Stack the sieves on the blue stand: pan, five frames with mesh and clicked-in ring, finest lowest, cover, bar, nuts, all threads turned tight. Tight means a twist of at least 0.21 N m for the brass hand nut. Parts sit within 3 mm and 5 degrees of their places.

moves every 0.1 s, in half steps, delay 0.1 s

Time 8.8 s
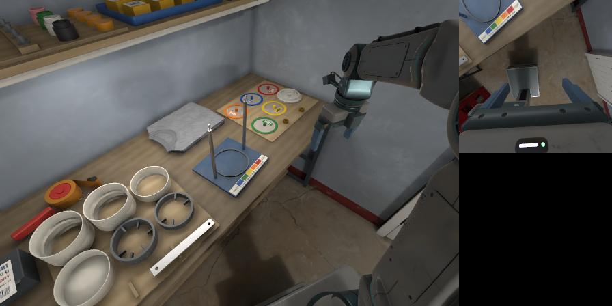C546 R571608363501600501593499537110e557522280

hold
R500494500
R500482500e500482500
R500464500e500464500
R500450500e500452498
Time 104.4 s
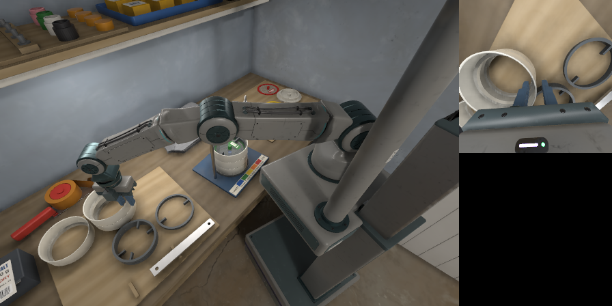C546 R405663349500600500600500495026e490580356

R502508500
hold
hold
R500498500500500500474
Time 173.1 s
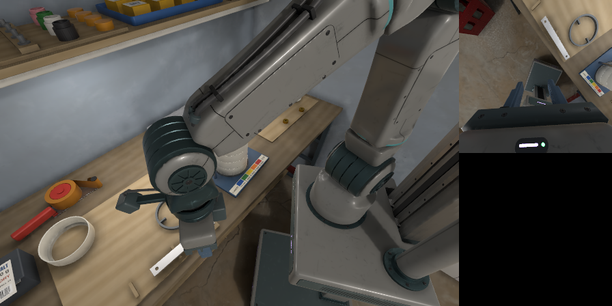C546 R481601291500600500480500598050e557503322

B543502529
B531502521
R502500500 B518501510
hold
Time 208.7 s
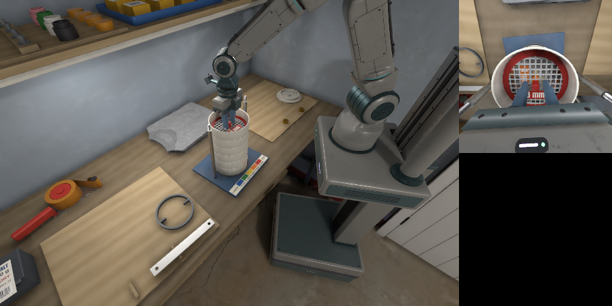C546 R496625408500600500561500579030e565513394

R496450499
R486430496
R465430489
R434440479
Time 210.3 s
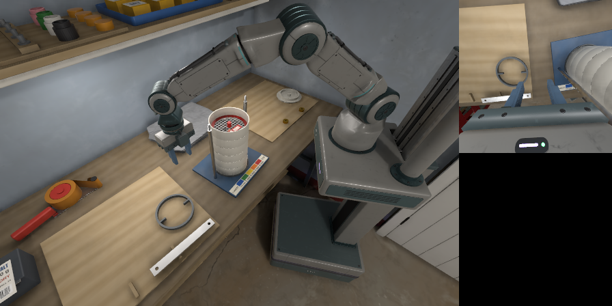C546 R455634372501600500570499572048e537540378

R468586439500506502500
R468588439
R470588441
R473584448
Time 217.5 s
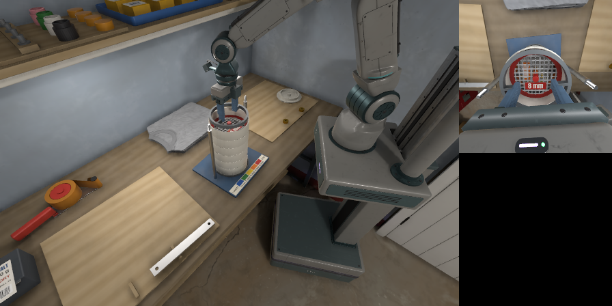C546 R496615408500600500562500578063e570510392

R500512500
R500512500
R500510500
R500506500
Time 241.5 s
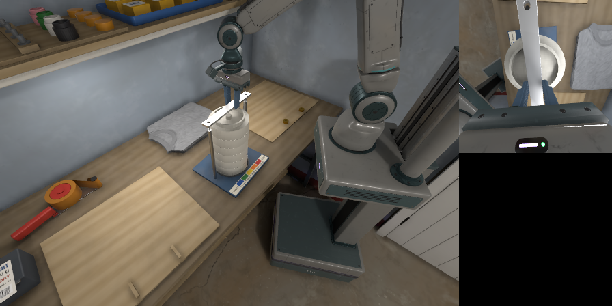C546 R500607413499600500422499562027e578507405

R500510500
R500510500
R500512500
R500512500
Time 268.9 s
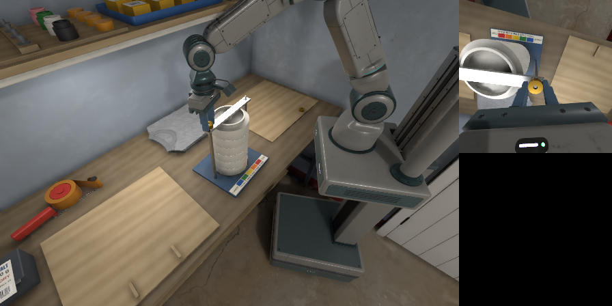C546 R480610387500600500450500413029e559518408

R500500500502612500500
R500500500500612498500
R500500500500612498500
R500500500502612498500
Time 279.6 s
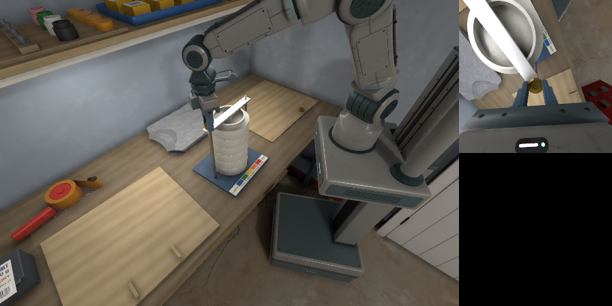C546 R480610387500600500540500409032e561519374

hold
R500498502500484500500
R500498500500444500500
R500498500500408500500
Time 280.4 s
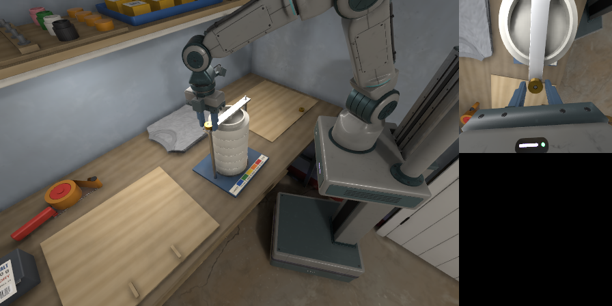C546 R480610387500600500591500460038e561518379

R500498500500388502500
R502500500498388500500
R502500500498388500500
R500500500498388500500
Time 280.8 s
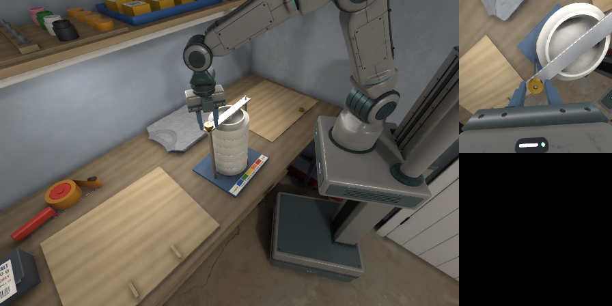C546 R480610387500600500593500536038e561516385

R500500500500388500500
R500500500500388500500
R500500500498388502500
R500498502498388500500
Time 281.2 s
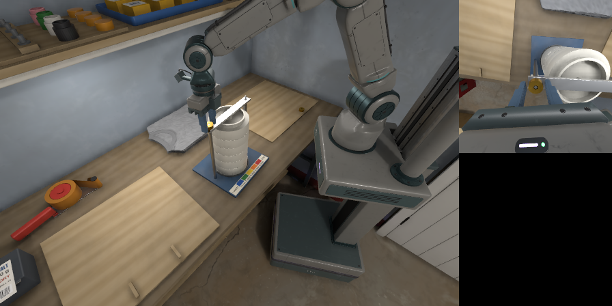C546 R480610387500600500541500591038e560516390

R500498502500388500500
R500500500500388500500
R502500498498388502500
R502500500498388500500
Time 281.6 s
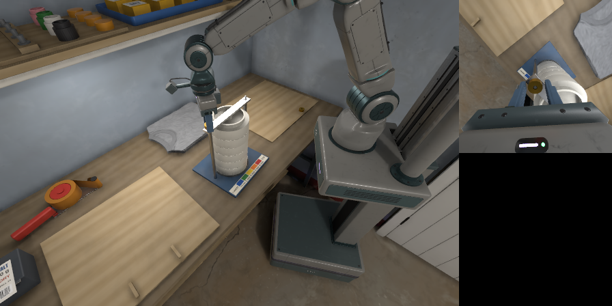C546 R480610387500600500464500593038e560516394

R500500500500388500500
R498500500500388500500
R500498500498386500500e500502516
R502498502498388500500
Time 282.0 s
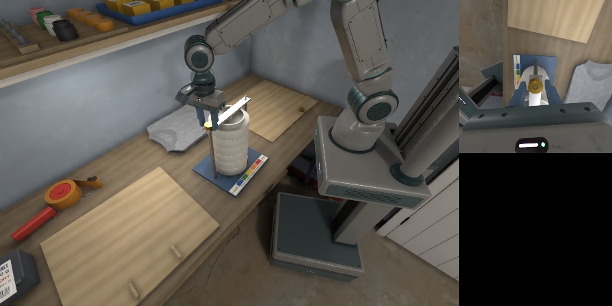C546 R480610387500600500409500541038e560516399

R500500500498388502500
R500500500498388502500
R500500500500388500500
R500500500500388500500
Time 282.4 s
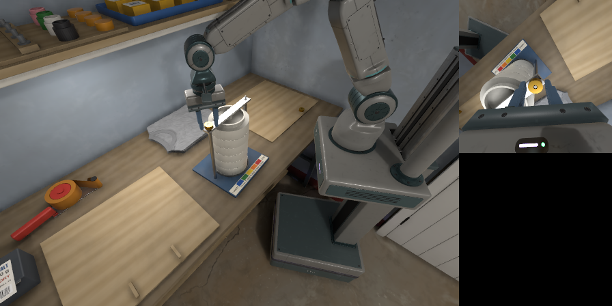C546 R480610387500600500407500464038e560517403

R500500498500388500500
R500500500498404500500
R500500500498444500500
R500500502
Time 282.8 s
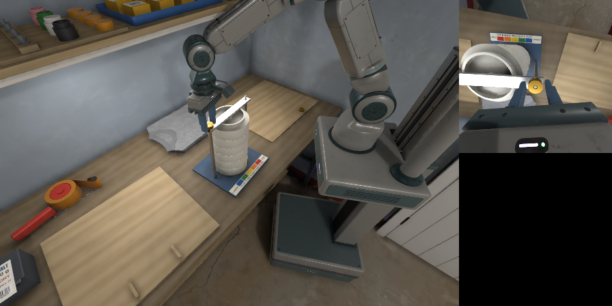C546 R480610387500600500457500410038e559518408

hold
R502500500500500500462
R500500500
hold
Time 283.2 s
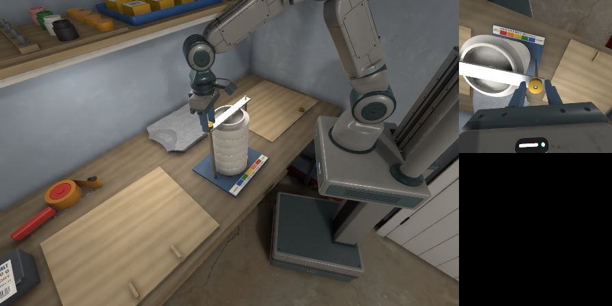C546 R480610387500600500465500406036e558518409

hold
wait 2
R500500500500546500500
R500500500502592500500
R500500500502616500500
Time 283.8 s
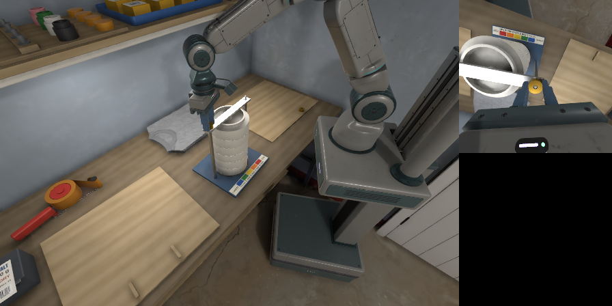C546 R480610387500600500456500410027e559518408

R500500500502616500500
R500500500502618498500
R500500502502618498500
R500500502502618498500
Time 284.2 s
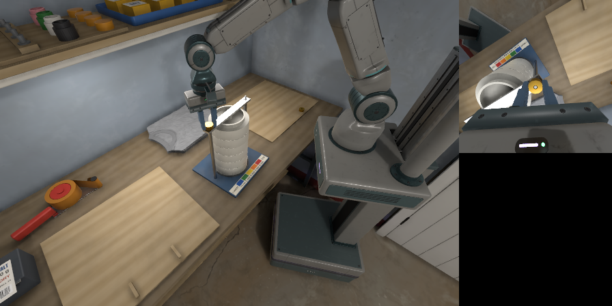C546 R480610387500600499404499471027e560517403

R500500502502616498500
R500500500502616498500
R500500500503618496500
R500500500503618496500
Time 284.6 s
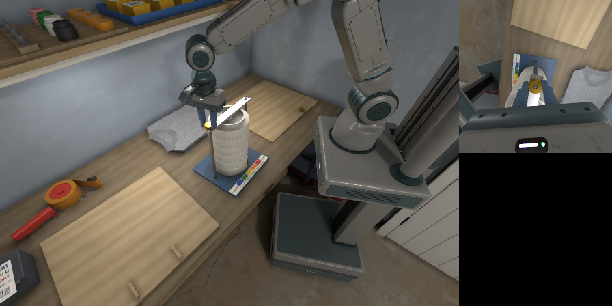C546 R480610387499600499413499550027e560516398

R502500500500618498500
R502500500500616498500
R502500500500618498500
R502500500500618498500
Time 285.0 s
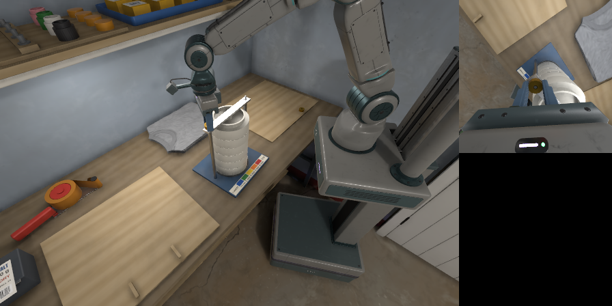C546 R480610387500600500477500597027e561516393

R500500500500618498500
R500500500500616498500
R500500500500616498500
R500500500502618498500
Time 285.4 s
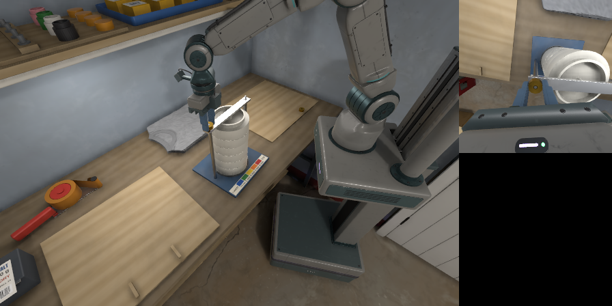C546 R480610387499600500556501583027e561516389

R500500500502612498500
R500500500502586498500
R500500500500556498500
R500500500500540498500e498504484
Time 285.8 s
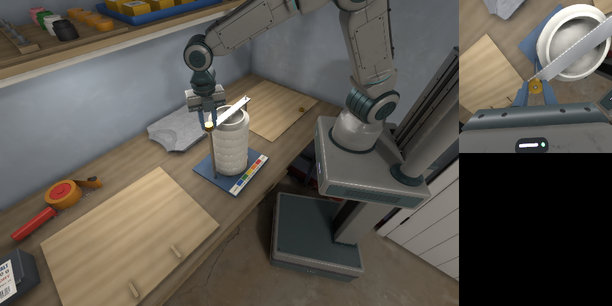C546 R480610387499600500597501523027e561516384

R500500500500536498500
R500500500500536498500
R500500500500534498500
R500500500500526498500
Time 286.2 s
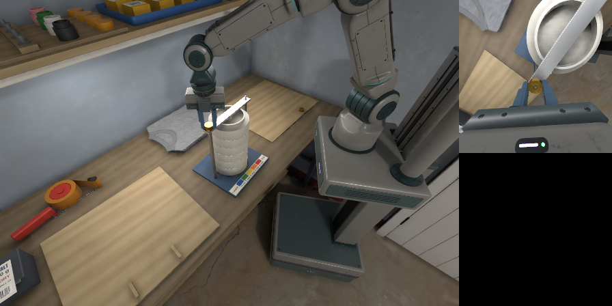C546 R480610387499600500600501497027e561517382

R500500500500518498500
R500500500500498500500
hold
hold
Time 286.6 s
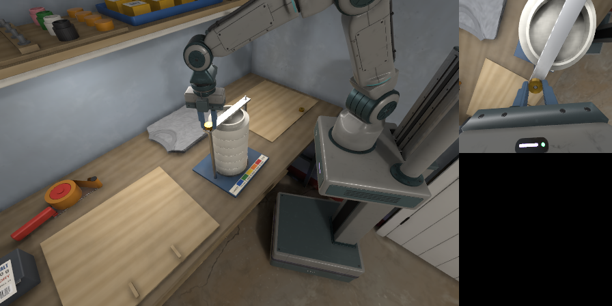C546 R480610387499600500599501485027e561517381

hold
hold
R500500500500520500500
R500500500500536500500
R500500500500532500500
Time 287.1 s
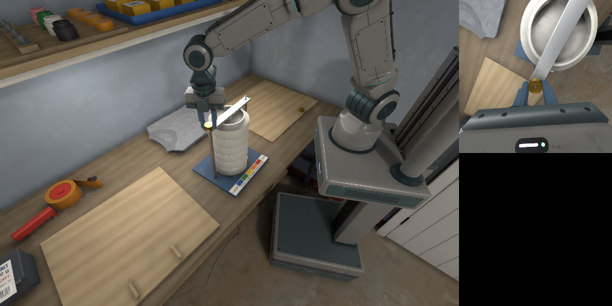C546 R480610387499600500599501484027e561517381

hold
hold
hold
R500500500500502500517
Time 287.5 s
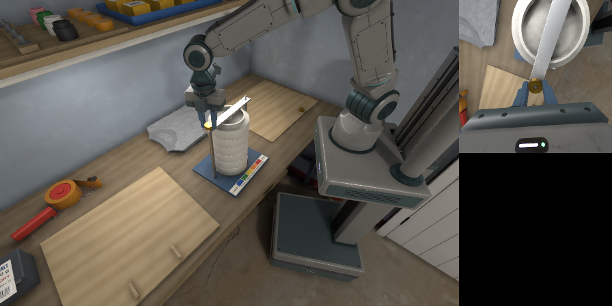C546 R480610387499600500596501471027e561517380

hold
hold
hold
R500488502
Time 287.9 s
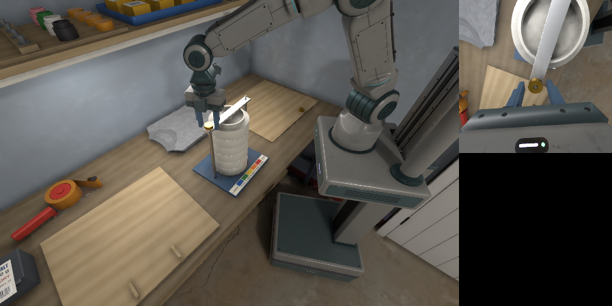C546 R480610387499600500595501470044e561517380

R500470502
R507458521500496500500
R517460551500490500500
R529468581500482500506
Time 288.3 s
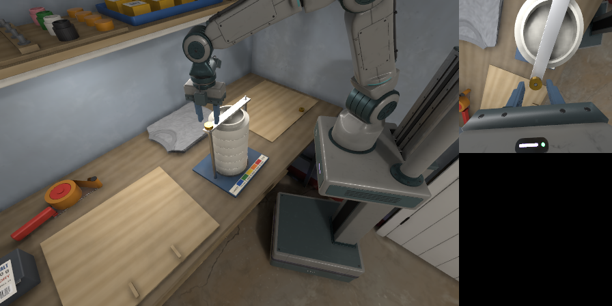C546 R481604390499600500596501472044e563516381

R537476600500474500500
R544484605500466500500
R546492605500462500500
R546498601500460500500
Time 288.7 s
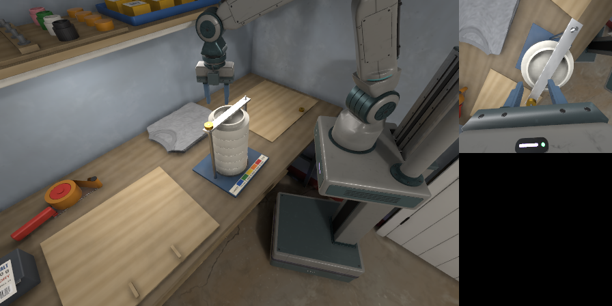C546 R489600410499600500600501491050e569511389

R545504597500460500500
R548508591500460500500
R549514586500460500500
R550520578500458500500
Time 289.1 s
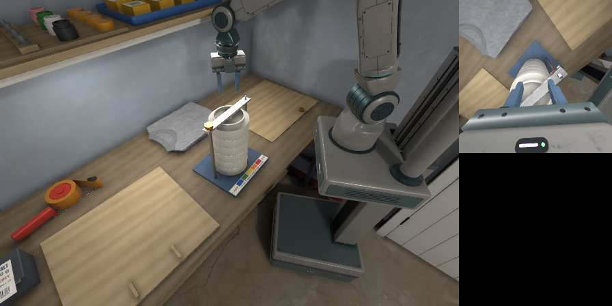C546 R498601429499600499598501519050e574509397

R551526572500458500500
R553532566500460500500
R554536560500460500500
R555540554500460500500
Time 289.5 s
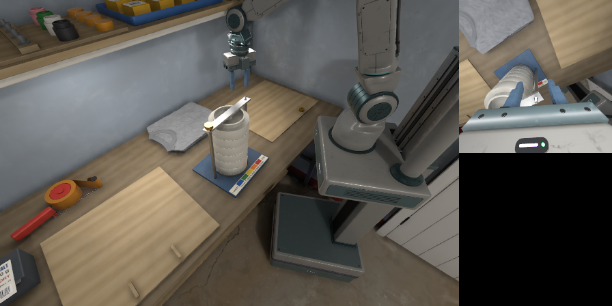C546 R509606443499600499589501546050e576508403

R554542550500460500500
R554544546500460500500
R557546542500460500500
R557548540500460500500
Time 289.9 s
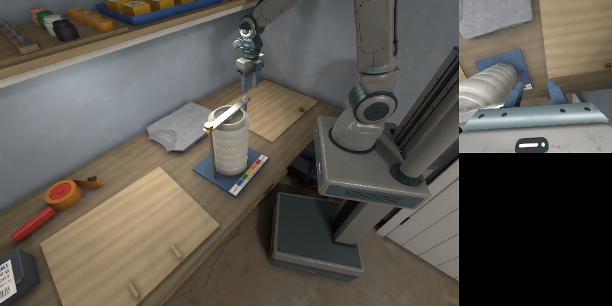C546 R520615453500600499572501569050e578508407

R557548538502460500500
R556548536502460500500
R558548534500460500500
R560546535500460500500
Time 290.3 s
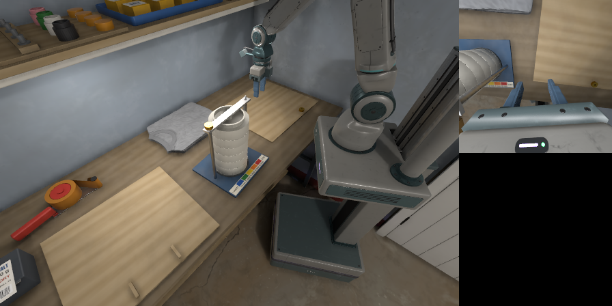C546 R531625461500600499550501587050e578509412

R561546537500458500500
R561542537500458500500
R563540539500460500500
R565536541500460502500
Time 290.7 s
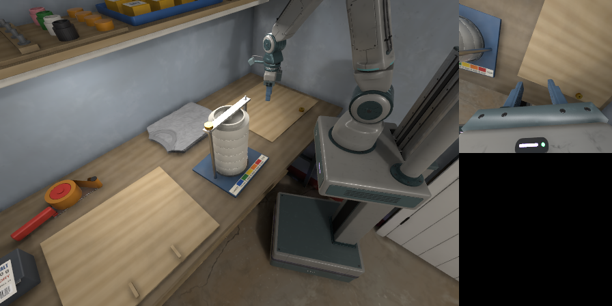C546 R544634468500600499523501597050e578510419

R567534544500460502500
R568532546500460500500
R570530548500460500500
R574526551502460500500
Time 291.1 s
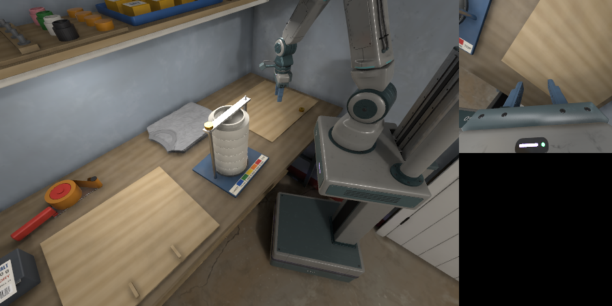C546 R558641477500600499495501600050e580512429

R575526553502460500500
R577528555500460500500
R579534555500460500500
R581540556500460502500
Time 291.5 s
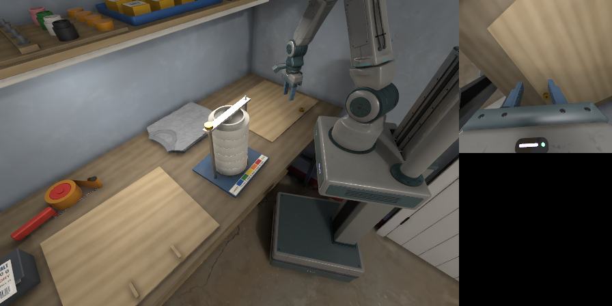C546 R573647488501600499468501595050e586515439

R585548554500460500500
R582556552502462500500
R575562545502466500500
R563562537502472500500
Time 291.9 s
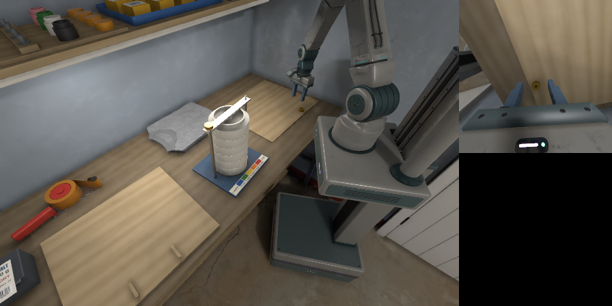C546 R590657498501600499443501582050e595521453

R549560527500480500500
R532552519500490500500
R517542508
R506526503
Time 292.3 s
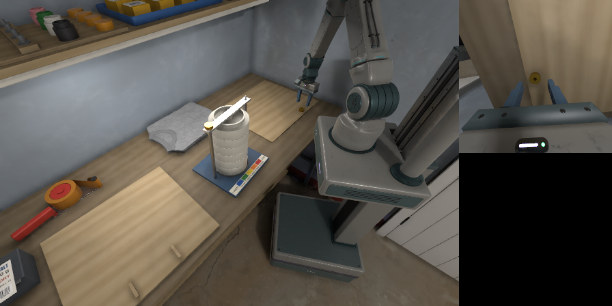C546 R599669504501600499434501575050e602530465

hold
R500502500
hold
hold
R500512498
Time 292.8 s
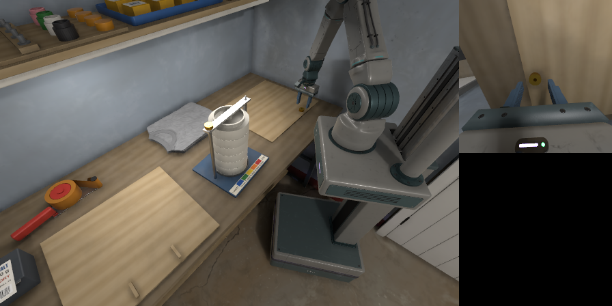C546 R599671504501600499434501575050e602533467

R500524498
R500530498
R500524500
R500520498
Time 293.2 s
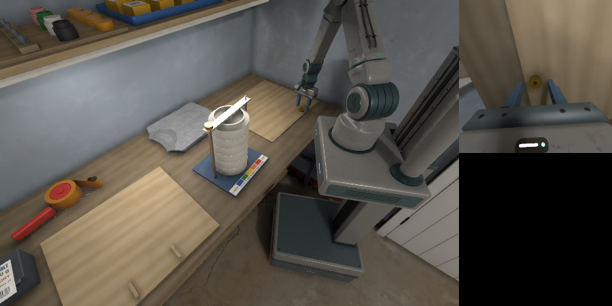C546 R599676503501600499434501575050e602535470

R500518500
R500514500
hold
R500502500
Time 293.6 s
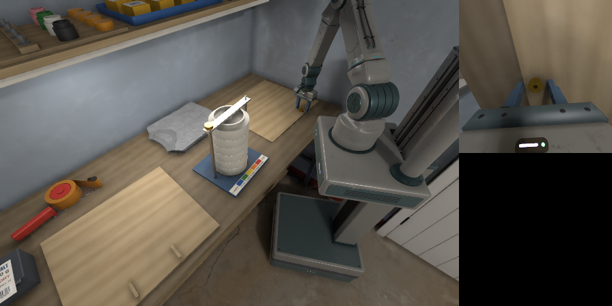C546 R599679503501600499434501575050e602538472

R500500500500498500460
R500500500500498500460
R500500500500500500460
R500500500500500500490
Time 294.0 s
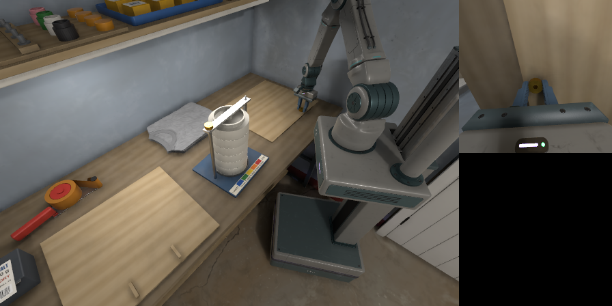C546 R599679503501600499433501574027e602538472

R500500500500500500490
R500498500500500500490
hold
hold
R500500500
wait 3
R497482495
R489462488e488468472
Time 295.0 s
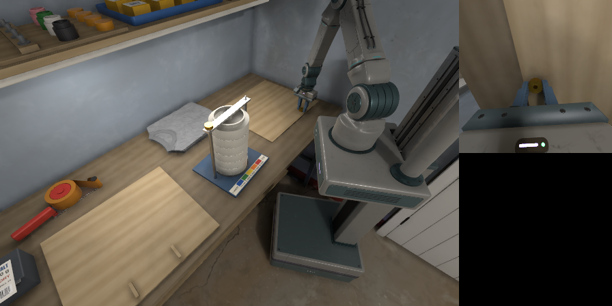C546 R599679503501600499433501575027e602538472

R473442476e476452454
R459434464
R446428454
R440424449
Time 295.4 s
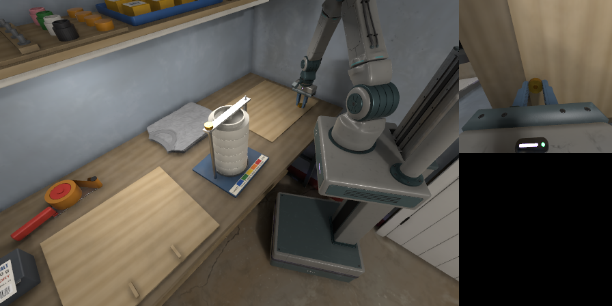C546 R593667498501600500433501575027e598530464

R437422447
R435422444
R435424444
R437424445
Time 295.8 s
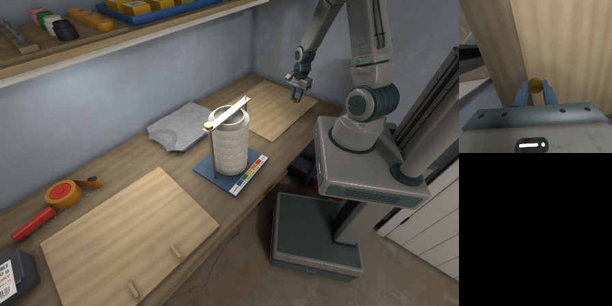C546 R580652487501600500433501575027e592518447

R437424445
R435424444
R435426444
R435426444
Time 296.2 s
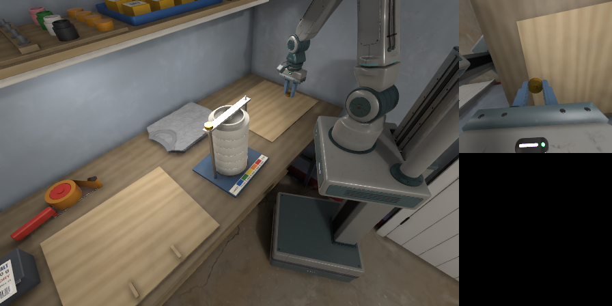C546 R567636476501600500434501575027e592509430

R435424444
R435424444
R437424445
R437424445
